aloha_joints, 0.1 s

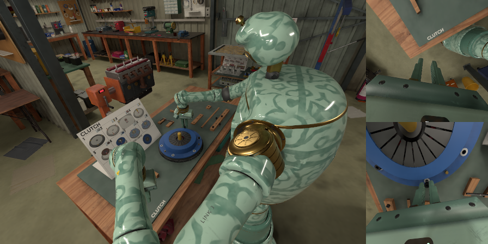R joints 47 34 -50 95 96 -126 -11, 464 -220 76, -1 -3 -100, 99 16 -1, 11. L joints 64 78 -62 127 121 -113 32, 347 349 208, 0 0 -100, -79 -62 0, 21. Torso joints 418. Base. Camera 60 553 750, 38 -71 -59, -90 -43 -7
[1.120, 1.360, -1.083, 2.214, 2.120, -1.972, 0.566, 0.19, 0.812, 0.590, -0.875, 1.656, 1.684, -2.207, -0.184, 0.10, 0.418, 0.000, 0.000, 0.000]

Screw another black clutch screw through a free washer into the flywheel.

[1.120, 1.360, -1.083, 2.214, 2.120, -1.972, 0.567, 0.19, 0.803, 0.587, -0.873, 1.651, 1.667, -2.195, -0.196, 0.00, 0.418, 0.000, 0.000, 0.000]
